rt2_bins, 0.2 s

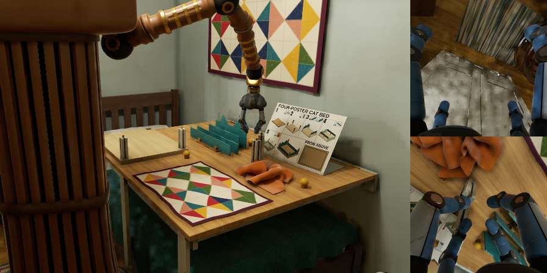R 197 -861 186, 0 1 -100, 91 43 0, 46, tips 0 -33 179, 33 0 179, 0 33 179, -33 0 179. L 664 327 40, 0 0 -100, 0 -100 0, 195, tips 0 110 179, 110 0 179, 0 -110 179, -110 0 179. Base. Camera -1393 -290 645, 94 -20 -29, -20 -98 2

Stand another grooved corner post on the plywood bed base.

0 119 114 124 128 128 130 194 128 128 128 128 128 128 128 128 128 128 128 128 128 128 128 128 128 128 0 128 128 128 128 128 128 128 128 128 128 128 128 128 128 128
